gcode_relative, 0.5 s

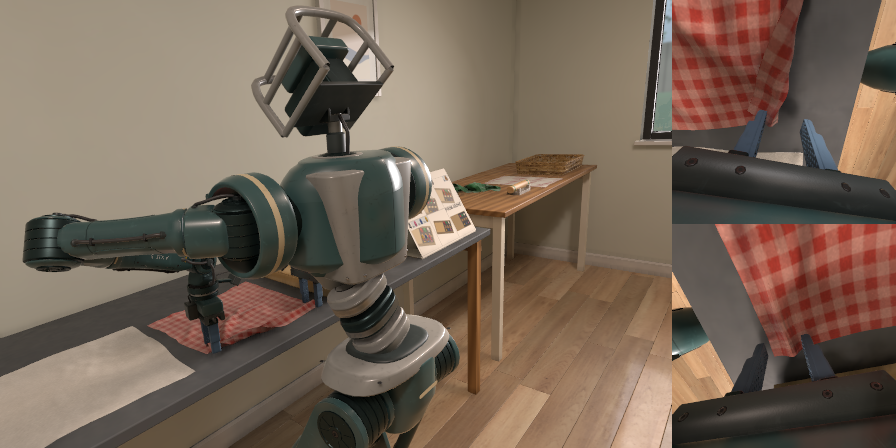R 309 -145 817, 0 0 -100, 100 0 0, 44. L 311 180 831, 0 0 -100, -98 22 0, 44. Base. Camera -569 630 1336, 68 -69 -25, -73 -68 -8

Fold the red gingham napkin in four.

T1 G91 G1 X25.2 Y3.5 Z36.4 A0.3 B-0.1 C2.0 S43.6
T2 G91 G1 X23.0 Y2.8 Z24.7 A-0.1 B-0.3 C5.2 S43.8
